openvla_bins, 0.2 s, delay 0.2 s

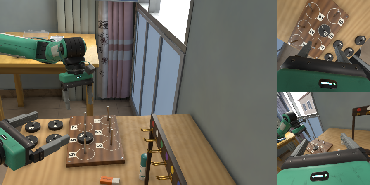R -218 85 639, 59 -26 77, 79 41 -47, 110. L -221 42 996, 3 95 30, -82 20 -54, 78. Camera 1452, 7 -89 -45

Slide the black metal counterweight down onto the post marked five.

done
